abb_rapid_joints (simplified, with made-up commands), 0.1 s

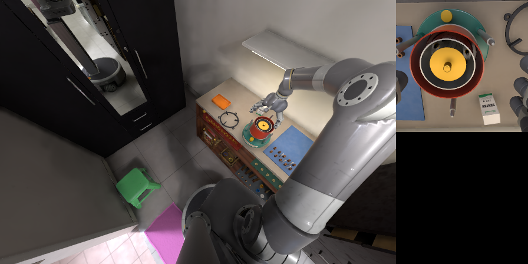R joints -10 36 12 94 -24 58 -67, 618 183 233, 1 0 -100, 25 97 1, 138, tips 0 -82 176, 30 80 178, 0 79 178, -30 80 178. Torso joints 763. Base. Camera -10 198 906, 37 30 -88, 64 -77 0
MoveAbsJ [-9.6,36.3,11.6,94.1,-24.4,58.4,-66.7], v10, fine, tool0;
g_MoveTo 138.2;
Set_thumb [0.0,-82.3,176.2];
Set_index [30.3,80.0,178.2];
Set_middle [0.0,79.2,178.5];
Set_ring [-30.3,79.9,178.2];
Set_torso [763.2];
Set_base [0.0,0.0,0.0];

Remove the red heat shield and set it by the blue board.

MoveAbsJ [-8.0,37.1,10.6,95.7,-23.6,56.1,-65.2], v300, fine, tool0;
g_MoveTo 138.6;
Set_thumb [0.0,-82.9,176.3];
Set_index [30.3,79.6,178.0];
Set_middle [0.0,79.6,178.4];
Set_ring [-30.3,79.5,178.1];
Set_base [0.1,0.0,0.0];
